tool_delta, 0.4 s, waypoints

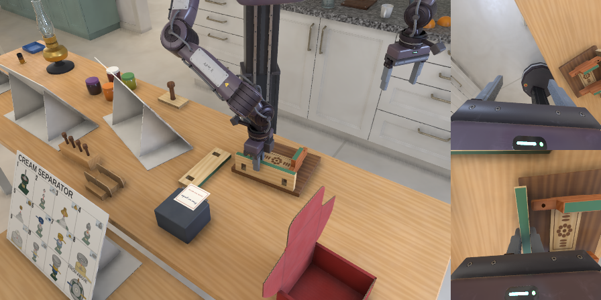R 74 794 852, 0 100 -1, 52 0 85, 16. L 495 564 948, 0 100 0, -96 0 -29, 90. Base. Camera 1666, -3 65 76, 100 4 0

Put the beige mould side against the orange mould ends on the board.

R500528501500500500484 L500500500 B500500500
